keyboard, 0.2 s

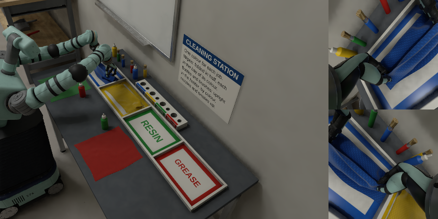R -290 1029 1394, -33 93 -16, 76 36 54, 1, tips 9 29 105, 18 37 104, 3 49 105. L -389 1036 1529, -35 91 -24, -75 -43 -51, 0, tips 13 -26 105, 18 -39 105, 3 -38 106. Base. Camera 1066, 5 68 73, 100 -7 0

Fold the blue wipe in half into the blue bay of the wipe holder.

R> d5 f5 w3 i1 l1 x1 L> d3 f4 w2 i1 l2
